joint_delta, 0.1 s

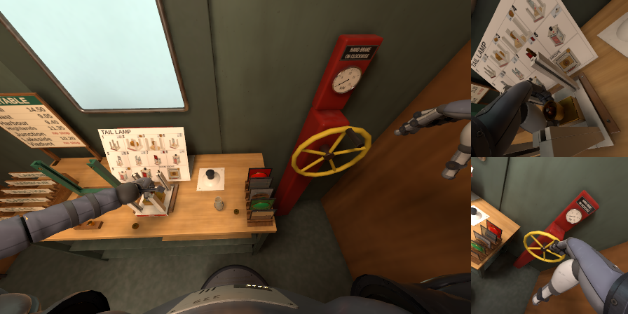R joints -20 77 70 132 93 -104 30, 330 -400 532, 0 0 -100, 100 0 0, 96, tips 15 -12 123, 21 106 124, 4 106 125, -13 107 122, -28 104 102. L joints 42 64 -80 98 18 -49 74, 496 385 85, -2 14 -99, -99 -16 0, 37, tips 14 -20 124, 23 -73 125, 6 -72 125, -10 -40 61, -21 -40 55. Torso joints 881. Base. Camera 127 -4 768, 65 -3 -76, -5 -100 0

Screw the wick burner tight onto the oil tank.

R498500497499497503498500t500500500i500500500 L567538407464580720271485t502488498i500505499m500503499r500500498l500500499 B500500500
